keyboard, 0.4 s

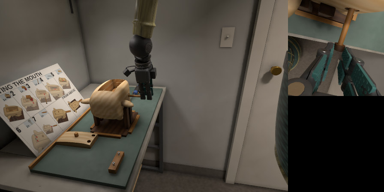R -2 342 763, 7 97 25, 23 -26 94, 19. Base. Camera 1329, -2 42 91, 100 4 0

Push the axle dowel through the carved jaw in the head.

> a22 w5 x19
